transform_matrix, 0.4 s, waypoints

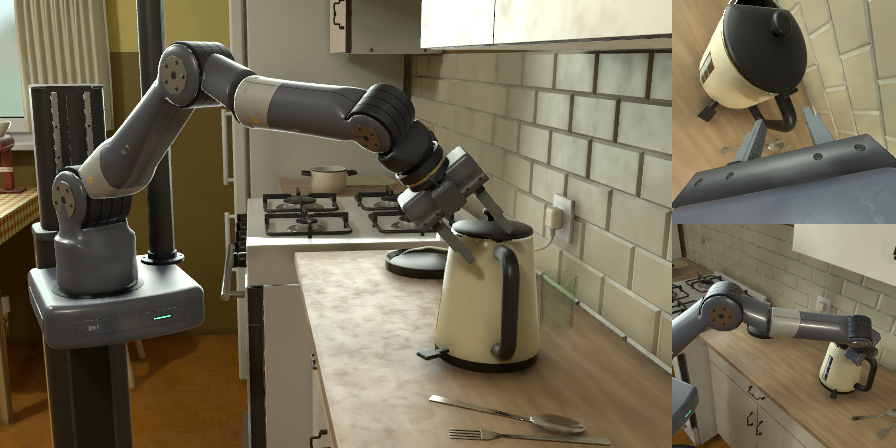R 667 411 206, 17 65 -74, 37 65 66, 55. Camera 1430 -225 446, -86 46 -22, 47 88 0
matrix: -0.913 0.371 0.173 0.667 0.388 0.650 0.653 0.411 0.129 0.663 -0.737 0.206; gripper: 0.055

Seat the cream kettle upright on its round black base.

matrix: -0.913 0.366 0.177 0.678 0.388 0.654 0.649 0.467 0.121 0.662 -0.740 0.152
